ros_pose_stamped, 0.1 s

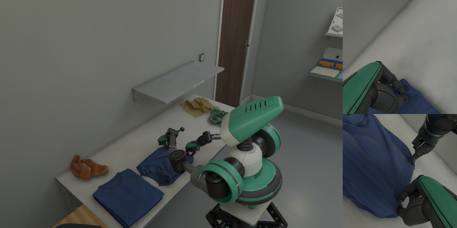R 480 -132 20, 2 -1 -100, 98 22 2, 0, tips 8 43 122, 17 55 124, 6 45 63, -10 43 56, -22 42 51. L 673 -83 22, 0 0 -100, -99 15 0, 0, tips 16 -33 125, 17 -49 125, 7 -45 63, -10 -43 56, -22 -41 51. Base. Camera -317 886 1170, 59 -61 -53, -73 -68 -2
right_pose: {position: {x: 0.4802, y: -0.1319, z: 0.0204}, orientation: {x: 0.625, y: 0.780, z: 0.003, w: 0.011}}
right_gripper: {position: 0.0000}
right_thumb: {thumb_x: 0.0085, thumb_y: 0.0428, thumb_z: 0.1215}
right_index: {index_x: 0.0174, index_y: 0.0550, index_z: 0.1242}
right_middle: {middle_x: 0.0063, middle_y: 0.0448, middle_z: 0.0626}
right_ring: {ring_x: -0.0100, ring_y: 0.0433, ring_z: 0.0555}
right_little: {little_x: -0.0219, little_y: 0.0418, little_z: 0.0505}
left_pose: {position: {x: 0.6729, y: -0.0834, z: 0.0217}, orientation: {x: 0.651, y: -0.759, z: -0.001, w: 0.002}}
left_gripper: {position: 0.0000}
left_thumb: {thumb_x: 0.0159, thumb_y: -0.0331, thumb_z: 0.1246}
left_index: {index_x: 0.0173, index_y: -0.0494, index_z: 0.1247}
left_middle: {middle_x: 0.0066, middle_y: -0.0449, middle_z: 0.0629}
left_ring: {ring_x: -0.0100, ring_y: -0.0432, ring_z: 0.0558}
left_little: {little_x: -0.0218, little_y: -0.0414, little_z: 0.0511}
base: {forward: 0.0000, left: 0.0000, turn_left: 0.000}

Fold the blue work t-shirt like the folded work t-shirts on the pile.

right_pose: {position: {x: 0.4793, y: -0.1242, z: 0.0290}, orientation: {x: 0.625, y: 0.780, z: -0.002, w: 0.014}}
right_thumb: {thumb_x: 0.0172, thumb_y: 0.0603, thumb_z: 0.1142}
right_index: {index_x: 0.0206, index_y: 0.0350, index_z: 0.1148}
right_middle: {middle_x: 0.0062, middle_y: 0.0441, middle_z: 0.0632}
right_ring: {ring_x: -0.0104, ring_y: 0.0429, ring_z: 0.0555}
right_little: {little_x: -0.0214, little_y: 0.0413, little_z: 0.0512}
left_pose: {position: {x: 0.6720, y: -0.0757, z: 0.0283}, orientation: {x: 0.651, y: -0.759, z: 0.003, w: 0.004}}
left_thumb: {thumb_x: 0.0178, thumb_y: -0.0612, thumb_z: 0.1134}
left_index: {index_x: 0.0213, index_y: -0.0264, index_z: 0.1126}
left_middle: {middle_x: 0.0066, middle_y: -0.0449, middle_z: 0.0628}
left_ring: {ring_x: -0.0102, ring_y: -0.0435, ring_z: 0.0556}
left_little: {little_x: -0.0211, little_y: -0.0406, little_z: 0.0518}
base: {forward: 0.0000, left: -0.0001, turn_left: 0.000}
